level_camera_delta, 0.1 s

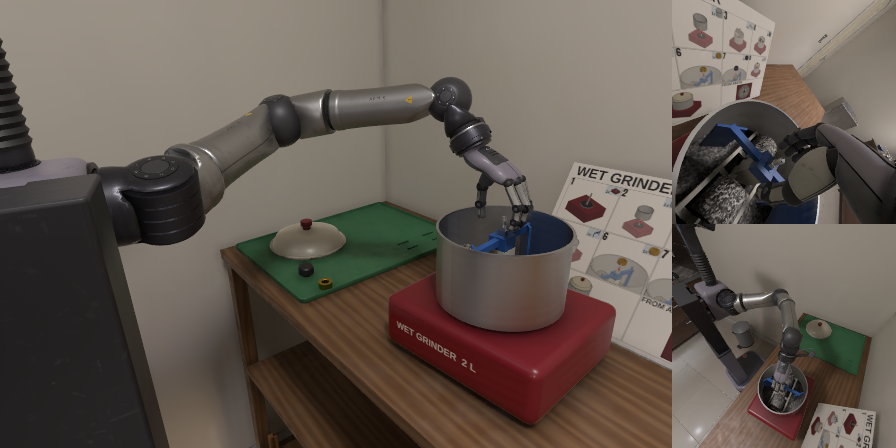R 245 280 684, 0 100 1, 65 1 -76, 50, tips 12 8 105, 18 71 106, 3 71 105, -11 71 102. Base. Camera 532, -2 38 93, 100 6 0

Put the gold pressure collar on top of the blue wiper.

R464470527500476500501t500500500i500500500m500500500r500500500 B500500500
